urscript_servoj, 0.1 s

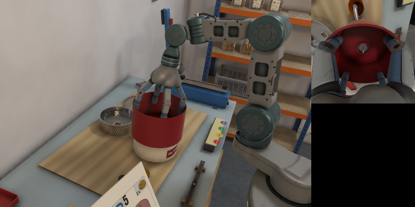R joints 27 -13 1 110 -29 65 -108, 533 -69 189, 6 19 -98, -51 85 14, 147, tips 0 -85 158, 84 0 159, 0 81 159, -81 0 159. Torso joints 555. Base. Camera 272 756 695, 28 -83 -49, -93 -36 9
servoj([0.4774, -0.2225, 0.0115, 1.9280, -0.5084, 1.1428, -1.8819])
rq_move(22)
set_thumb([0.000, -0.085, 0.158])
set_index([0.084, 0.000, 0.159])
set_middle([0.000, 0.081, 0.159])
set_ring([-0.081, 0.000, 0.159])
set_torso([0.555])
set_base([0.000, 0.000, 0.0000])

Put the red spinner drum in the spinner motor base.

servoj([0.4782, -0.2341, 0.0167, 1.9596, -0.4659, 1.1081, -1.9170])
rq_move(0)
set_thumb([0.000, -0.106, 0.149])
set_index([0.114, 0.000, 0.143])
set_middle([0.000, 0.128, 0.133])
set_ring([-0.128, 0.000, 0.132])
set_base([0.000, 0.000, -0.0003])
